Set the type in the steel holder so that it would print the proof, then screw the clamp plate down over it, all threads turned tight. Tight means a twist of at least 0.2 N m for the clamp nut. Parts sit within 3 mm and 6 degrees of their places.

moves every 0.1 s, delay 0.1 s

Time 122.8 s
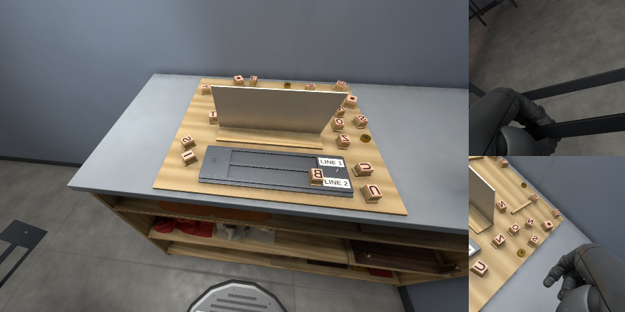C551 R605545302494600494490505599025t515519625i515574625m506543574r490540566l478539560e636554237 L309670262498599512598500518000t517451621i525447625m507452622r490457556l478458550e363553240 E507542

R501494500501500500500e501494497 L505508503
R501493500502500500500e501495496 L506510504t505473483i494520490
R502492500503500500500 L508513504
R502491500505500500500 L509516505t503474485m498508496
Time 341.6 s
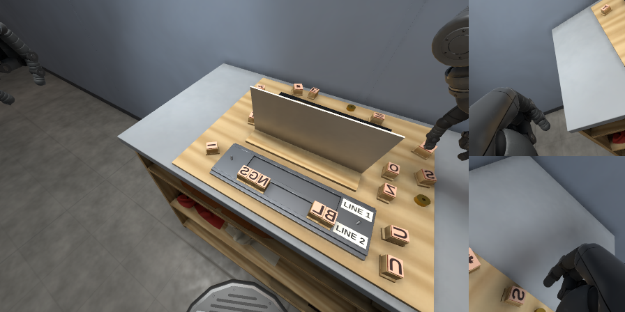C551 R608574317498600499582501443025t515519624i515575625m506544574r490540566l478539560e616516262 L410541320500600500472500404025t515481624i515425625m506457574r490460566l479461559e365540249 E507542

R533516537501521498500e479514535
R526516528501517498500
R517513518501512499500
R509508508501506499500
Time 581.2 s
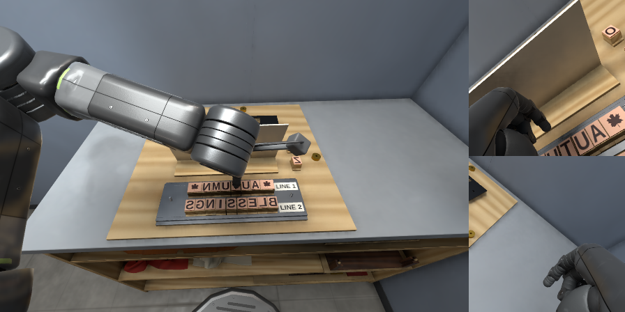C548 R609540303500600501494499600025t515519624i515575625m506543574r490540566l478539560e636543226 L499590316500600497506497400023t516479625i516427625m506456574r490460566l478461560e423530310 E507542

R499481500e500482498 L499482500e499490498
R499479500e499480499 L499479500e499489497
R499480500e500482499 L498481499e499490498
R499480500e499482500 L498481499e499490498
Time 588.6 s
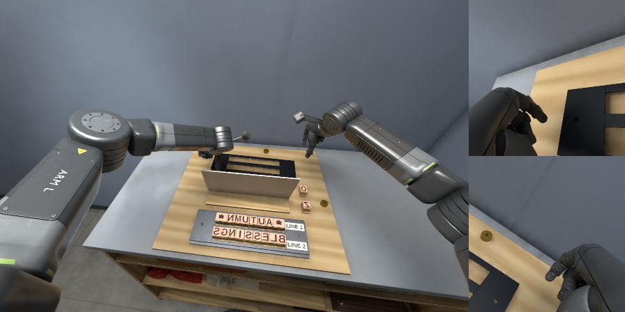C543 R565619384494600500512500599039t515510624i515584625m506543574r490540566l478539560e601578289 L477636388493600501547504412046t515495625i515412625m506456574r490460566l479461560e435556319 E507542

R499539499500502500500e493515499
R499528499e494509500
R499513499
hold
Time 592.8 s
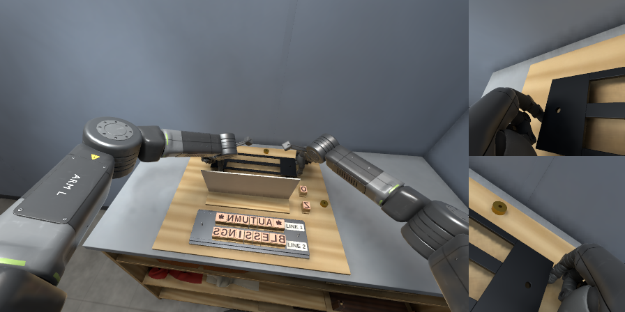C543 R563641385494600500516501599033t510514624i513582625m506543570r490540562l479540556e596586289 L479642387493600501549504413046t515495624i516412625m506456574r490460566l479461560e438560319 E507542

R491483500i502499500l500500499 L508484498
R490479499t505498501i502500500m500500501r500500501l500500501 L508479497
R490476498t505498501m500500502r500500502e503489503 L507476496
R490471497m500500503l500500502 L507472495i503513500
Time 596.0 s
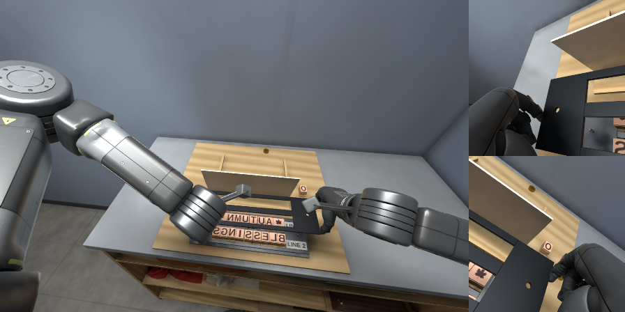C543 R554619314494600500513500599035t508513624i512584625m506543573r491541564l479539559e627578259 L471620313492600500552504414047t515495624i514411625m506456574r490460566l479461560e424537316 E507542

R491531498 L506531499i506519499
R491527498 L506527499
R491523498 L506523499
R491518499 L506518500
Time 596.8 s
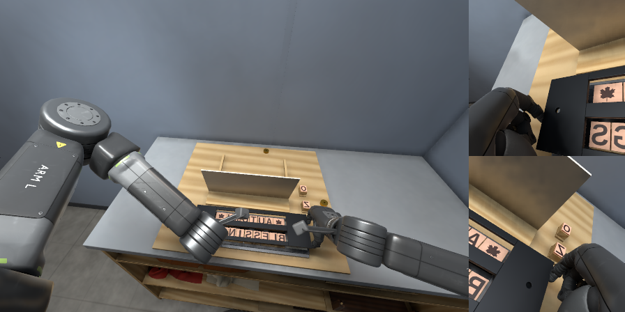C543 R555636314495600500513500599035t508513624i512584625m506543573r491541564l479539559e626585255 L471637313492600500552504414046t515495624i515412625m506456574r490460566l479461560e427550318 E507542

L506500499
hold
hold
R489498498500498502500 L505497501500504499500i505517500
R488498497499499502500 L504498502
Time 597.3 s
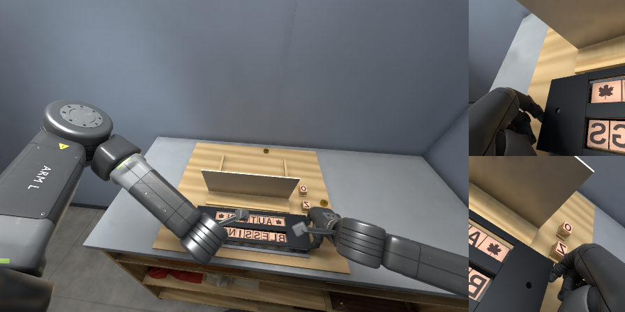C543 R555637314495600501513500599035t508513624i512584625m506543573r491541564l479539559e626585255 L471638313492600500552504414046t515495624i515412625m506456574r490460566l479461560e427551318 E507542

L505498502499504499500i505517500
R490499499 L506499501
Li505517500
hold
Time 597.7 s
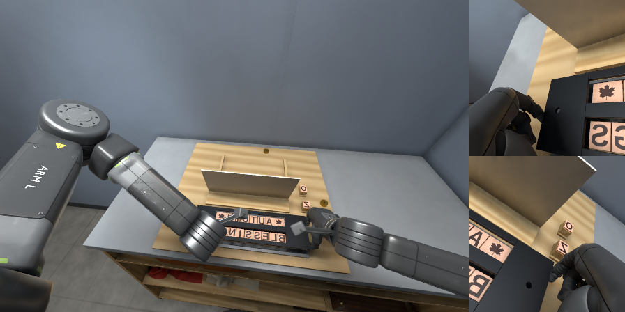C543 R554637314494600499515501599035t508514624i512584625m506543573r491541564l479539559e625585256 L471638314492600499551503414046t515495624i515412625m506456574r490460566l479461560e426551318 E507542

R491497498
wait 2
R491498499 L507497499
R492499498 L507498499
R492499498
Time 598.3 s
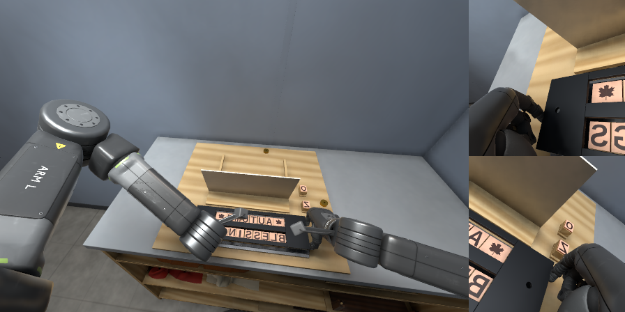C543 R554638314494600499515501599035t508514624i512584625m506543573r491541564l479539559e625585256 L471638314492600499551503414046t515495624i515411625m506456574r490460566l479461560e426551318 E507542

R492499498 L507499499
R491500499 L507499499
R491500499 L507500499
R491500499 L506500499
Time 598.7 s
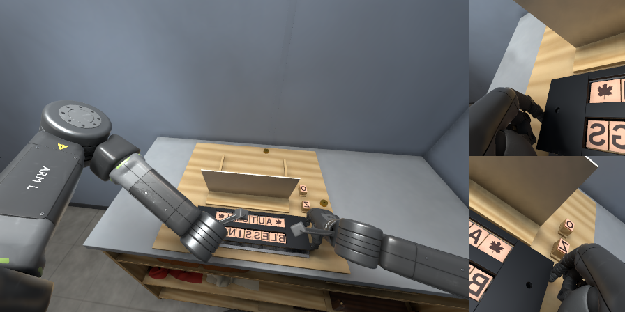C543 R554638314494600499515501599035t508514624i512584625m506543573r491541564l479539559e625586256 L471639314492600499551503414046t515495624i515412626m506456574r490460566l479461560e426551318 E507542

R491500498 L506501499
R491501498 L506501499
R491501498 L507501499
R491501499 L507501499
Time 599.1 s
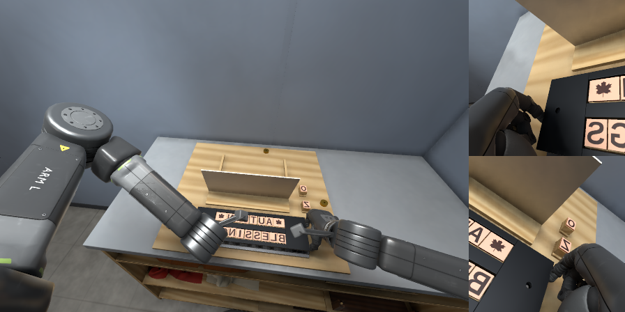C543 R554640313494600499515502599035t508513624i512584625m506543573r491541564l479539559e625586255 L471640314492600499551503414046t515495624i515412626m506456574r490460566l479461560e427552318 E507542

R491501499 L507501499e501507500
Le498510499
R490499498 L506499500
R490499498 L506499500i504516499
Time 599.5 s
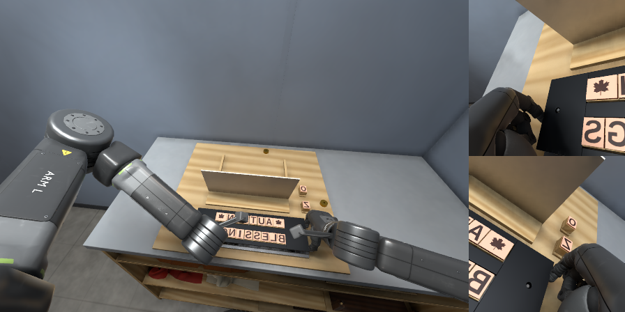C543 R554641314494600499515501599035t508514624i512584625m506543573r491541564l479539559e625587255 L471642314491600499551503414046t515495624i515412626m506456574r490460566l479461560e425556318 E507542

hold
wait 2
R492499498 L505499499
R493500498 L504500499
R495500498 L503500499
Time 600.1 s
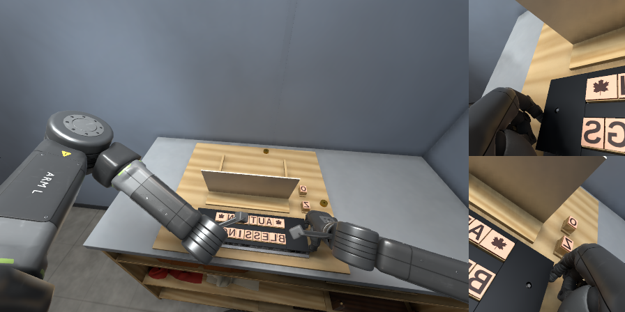C543 R554642314494600499514501599035t508513624i513584625m506543573r491541564l479539559e625587255 L471642314492600499550503414046t515495624i515413625m506456574r490460566l479461560e425556318 E507542

R497500498 L501499500i505515500
R498499498500498501500 L500499500
R498499498 L500499499i504512500
R499498498 L500499499
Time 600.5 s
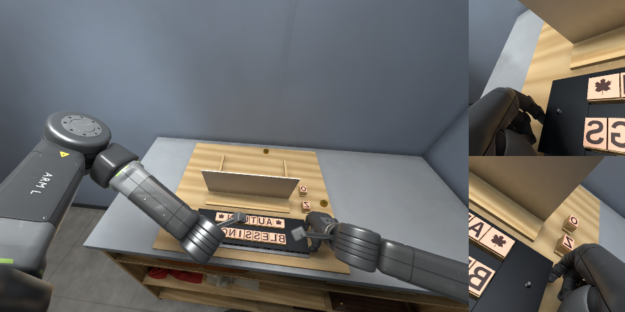C543 R555642313493600499513502599036t510513625i513584626m506543573r491541564l479539559e626586254 L470643314492600499550503413044t515495624i517416625m506456574r490460566l479461560e424556318 E507542

R499498498 L500499499i503509500
R500498498 L499498499i502507500
R501498498 L499498499i502506500
R503498498 L497498499i502504501
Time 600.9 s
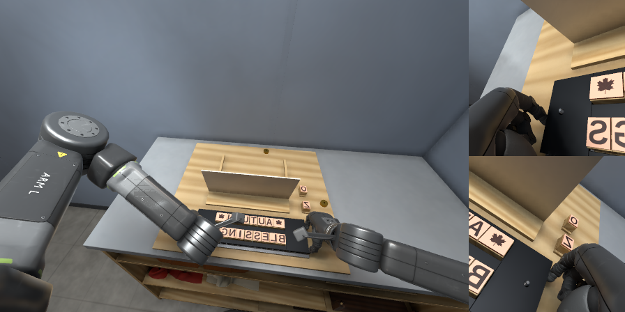C543 R555642313493600499513502599036t512512625i514584626m506543573r491541564l479539559e626586253 L469643314492600499549503413043t515495624i518418626m506456574r490460566l479461560e423556317 E507542

R504498498 L496498499i501502501
R505498498t501498500i501501500m500500501r500500502l500500501 L495497499i500500501
R505498498i500501500 L494497500i499498500
R504496499 L495497501i496494499
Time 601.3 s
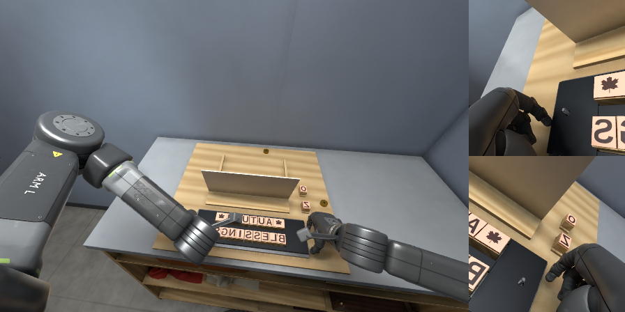C543 R557642313493600499512502599038t515510625i515584626m506543574r491541565l479539559e627585252 L468642314493600499548503412042t515495624i520420627m506456574r490460566l479461560e421556317 E507542

R501494500 L497495500i496493499
R498489500 L499489499
R497484500 L501484499i499497499
R494481500 L505482499
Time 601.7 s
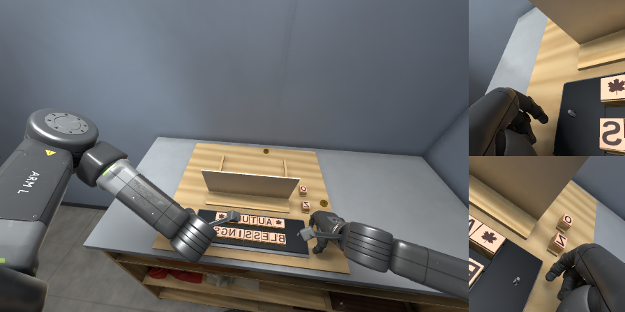C543 R558639313493600499512502599040t515509625i515584626m506543574r491541566l479539560e628583252 L467639315493600499548503412046t515495624i515412626m506456574r490460566l479461560e419553316 E507542

R492482500 L507482499
R493488500 L506488499
L502495499
hold
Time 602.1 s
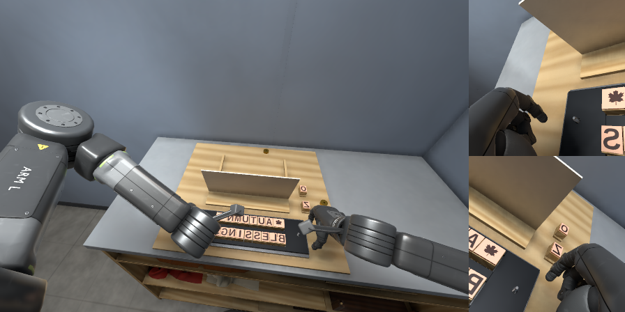C543 R556633313493600499512502599040t515509625i515584626m506543574r491541566l479539560e628582254 L469634315493600499548503412046t515495624i515412625m506456574r490460566l479461560e420550317 E507542

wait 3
R499500500 L499500500
hold
R499500500
L499499500
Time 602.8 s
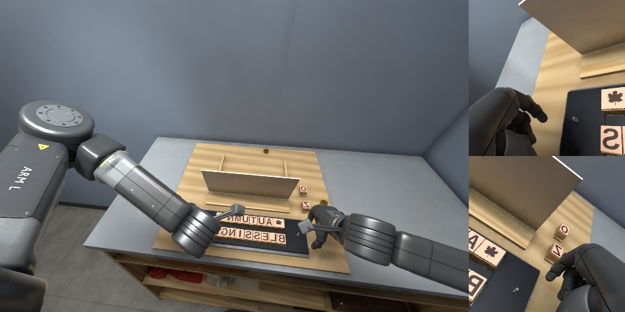C543 R555633313493600499512502599040t515509625i515584626m506543574r491541566l479539560e627583254 L469634315493600499548503412046t515495624i515412625m506456574r490460566l479461560e420551317 E507542

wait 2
R499492499500500498500t500504500i500496500 L499491499500500498500t500495500i500506500
R499484499500499496500t500509500i500490500 L499483499501499496500t500489500i500512500
R498479499501499495500t500508499i501492499m500500499r500500499l500500499 L498479499501499495500t500489500i500512500
R498481499501499495500t500499500i500499500m500501500r499500500l500500499 L498481499500499495500t500491500i500505500e486485494
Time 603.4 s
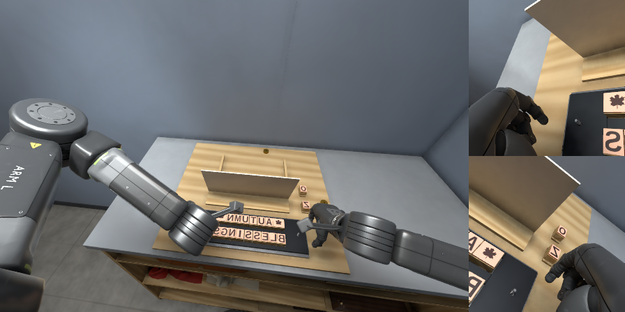C543 R555630313495600499512501599034t515513625i515580626m506543574r491541566l479539560e627582255 L469631315495600500549502413038t515490624i515418625m506456574r490460566l479461560e418549316 E507542

R499488500t500501500i500499500l500501500 L499487500t500498500i500503500
R499495500t501508499i501490499r500500499 Lt500498500
Rt502523495i503476494m500500497r500500497l500500498 Li500504500
Rt500501500i500499500m500499500r500499500l500499500 Lt501488498i501513498m500500498r500500498l500500498
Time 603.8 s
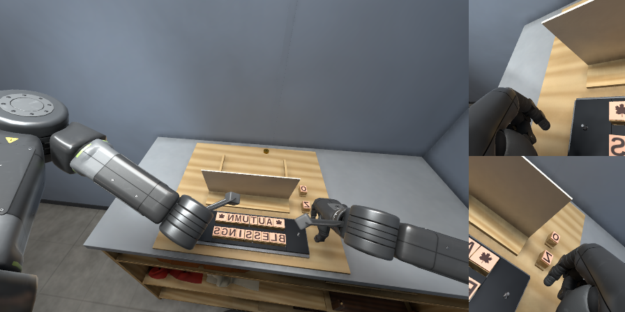C543 R555625313500600500511500599021t516521624i516570625m506544574r490541565l479540559e626581258 L469625315500600500549500413027t515483624i515425625m506456574r490460566l479461560e414545314 E507542

Ri499510502 L499500499t500498500i500502500m500500501r500500501l501500500
R499499499m500500502r500500502 Lt500502500i500496500r500500501 B500502505
Li499493501l500500501 B499507519
B498513536
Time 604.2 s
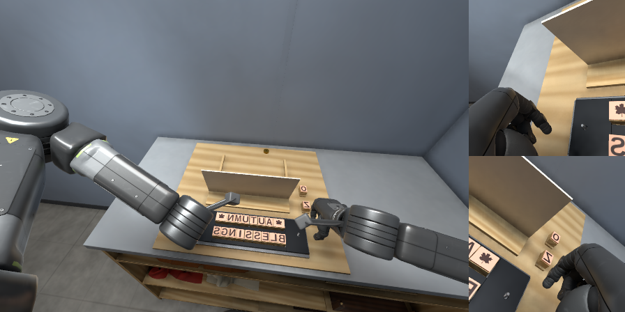C543 R555626313500600500511500599024t515520624i516574626m506543574r490540566l478539559e625581260 L469626315499600500549500413023t515480624i516427625m506456574r490460566l479461560e412545313 E507542

B498519550
L496499499501500499500 B498521556
B498520554
L500499499 B498516543
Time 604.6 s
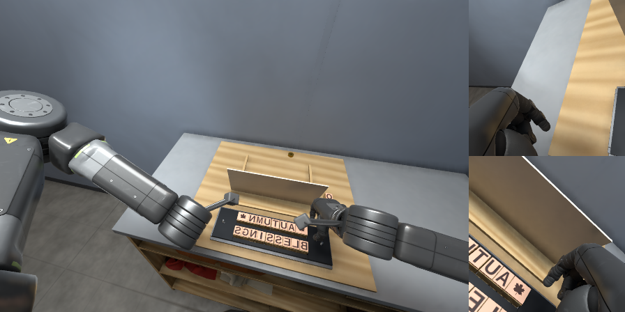C543 R555625313500600500511500599025t515519624i515575626m506544574r490540566l478539560e626581259 L468626314500600500550500413026t515481624i515425625m506456575r490460566l478461560e413545314 E507542

R504499498500500500500 B499510526
hold
hold
L503499500
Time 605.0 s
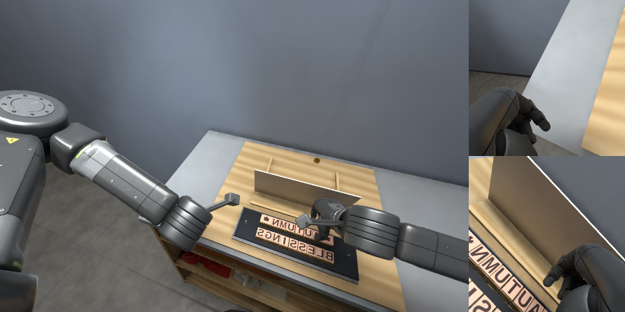C543 R556625313500600500511500599025t515519624i515575626m506544574r490540566l478539560e628581258 L470626314500600501549500413026t515481624i515425625m506456575r490460566l478461560e416545314 E507542

R499500500
hold
hold
hold
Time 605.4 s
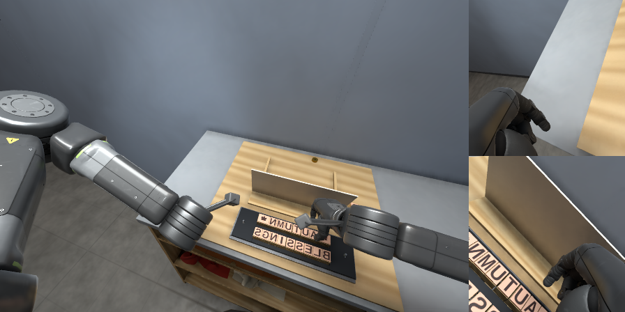C543 R555626313500600500511500599025t515519624i515575626m506544574r490540566l478539560e626581258 L469626315500600500549500413026t515481624i515425625m506456575r490460566l478461560e414545314 E507542

hold
hold
Rt500499500i500501500
Rt500493501i499508501
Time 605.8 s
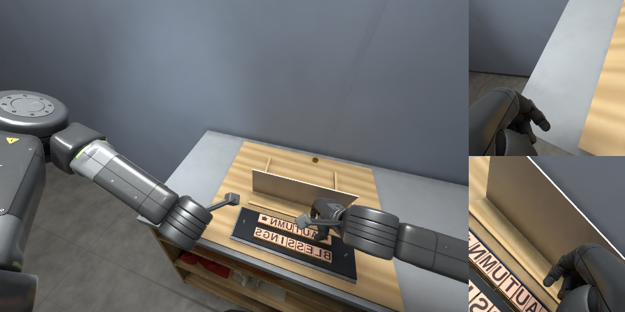C543 R555626313500600500511500599025t515519624i515575626m506544574r490540566l478539560e626581258 L469626315500600500549500413026t515481624i515425625m506456575r490460566l478461560e414545314 E507542

Rt500483501i499519501
Rt500475499i500523499
Rt500477498i501521497
hold
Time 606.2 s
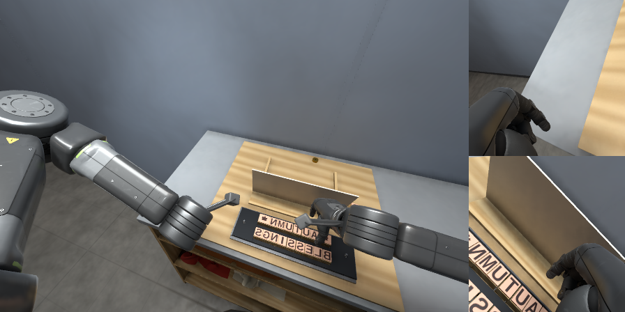C543 R555626313500600500511500599051t515503625i515593627m506544574r490540566l478539560e626581258 L469626315500600500549500413026t515481624i515425625m506456575r490460566l478461560e414545314 E507542

Rt500494498
hold
Rt500499500
R503501499t500509501i500495501 L499496501500501500500
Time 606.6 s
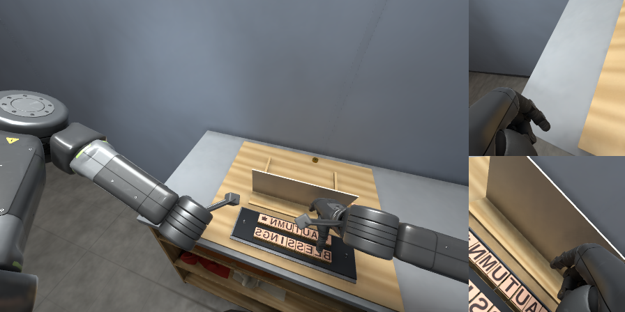C543 R555626313500600500511500599071t515489623i516606624m506544574r490540566l478539560e626581258 L469626315500600500549500413026t515481624i515425625m506456575r490460566l478461560e414545314 E507542

R510505497t500515502i500490502 L497489506500503500500
R520510493500501500500t500515498i499488501 L494479512500505500500
R530515489t500512493i500487495 L489469519500508500500
R539516487500502500500t501512485i500489491 L483463522500510500500
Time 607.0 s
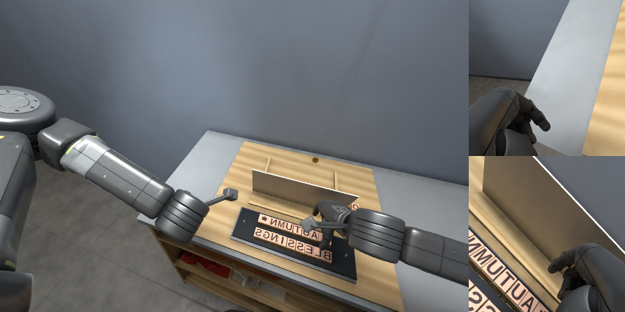C543 R560628312500600500511500599053t515502624i515595626m506544574r490540566l478539560e629580253 L468621317500600500546500411026t515481624i515425625m506456575r490460566l478461560e410541311 E507542

R545515485t501510485i501489484 L476459522500512500500e452474462
R548508486t501510490i501490487 L471459519500513500500
R551500490500501500500t500504495i501491492 L467458516501513500500
R551493499500502500500t500503499i500497498 L464459513500513500500
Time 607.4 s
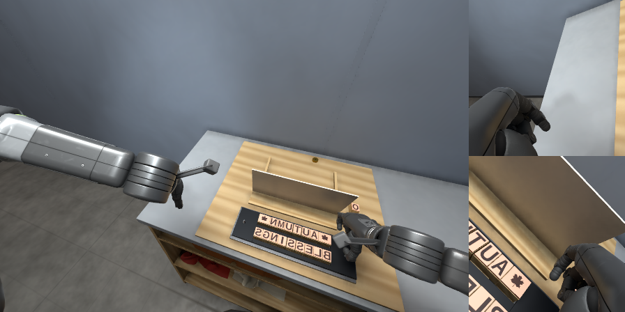C543 R580634306500600500513500599027t517518607i516577609m506544574r490540566l478539560e637565231 L457603327500600500529500404026t515481624i515425625m506456575r490460566l478461560e387531292 E507542

R549491510 L462460510500513500500
R547494520t500504499i500497499m500500499r500500499l501501499 L462461509500513500500
R546500526501501500500t500500499i500498500m499500500r500501500l501500500 L461462508500513501500
R544507527t500501499i500497499m500500499r500500499 L462462507500513501500
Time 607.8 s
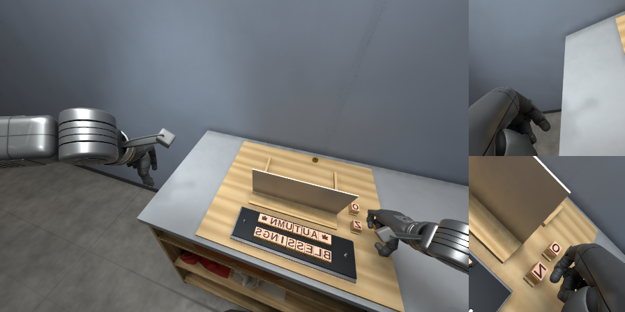C543 R601631312500600500515500599023t516521606i517573607m506544574r490540566l479539559e638558225 L442587331501600500511500401026t515481624i515425625m506456575r490460566l478461560e371538271 E507542

R540513526500501500500t500505499i501494498m500500497r500500498l500500498 L462461507500513501500
R534516522t500499500i500499500m501500500r500499500l500501500 L463459507500514500500
R523516515t500499501i499503501m500500501r500500501l500500501 L463459507500514500500
R513513508i499504501m500500502 L464460507500514501500
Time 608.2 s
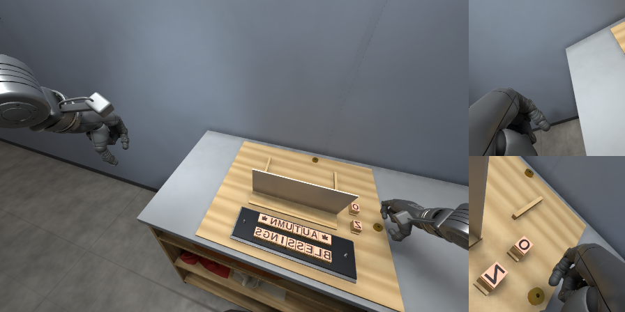C543 R615636321499600500516500599018t516523605i517569606m506544572r490540565l479539558e638561227 L429573333501600500495500400026t515481624i515425625m506456575r490460566l478461560e367543261 E507542

R505506503 L466462507500513501500
L472466507500511501500
L479473506500509500500
L487483505500506500500
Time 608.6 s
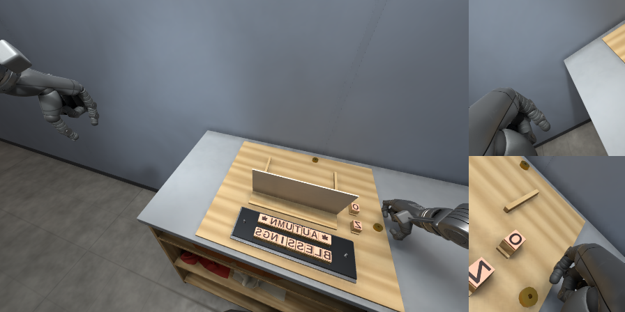C543 R618640323499600500516500599022t516521607i517573607m506544574r490540566l479539560e638563229 L415557336500600500477500403026t515481624i515425625m506456575r490460566l478461560e366545258 E507542

hold
L499498501
L500500500500500501500
hold
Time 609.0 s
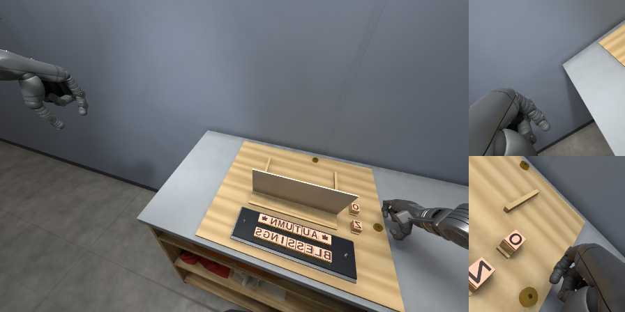C543 R618640323500600500516500599022t516521607i517573607m506544574r490540566l479539560e638563229 L412553337501600500472500404026t515481624i515425625m506456575r490460566l478461560e366544258 E507542

hold
hold
R500499501 L501500501
hold
hold
